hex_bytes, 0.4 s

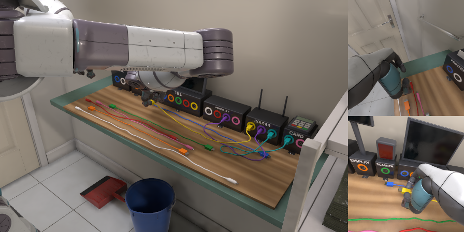R -98 673 1248, -19 95 26, 80 -1 60, 2, tips 24 42 132, 27 74 135, 8 56 78. L -406 580 1346, 15 96 24, 83 2 -56, 11, tips 24 -36 133, 26 -81 135, 8 -54 93. Base. Camera 730, 0 51 86, 100 0 0

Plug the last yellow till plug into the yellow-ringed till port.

7198626686CA7F6B87FFF8098537C78177AC7C6800800800800800800800800800E838008008008008008008008008007FC800800
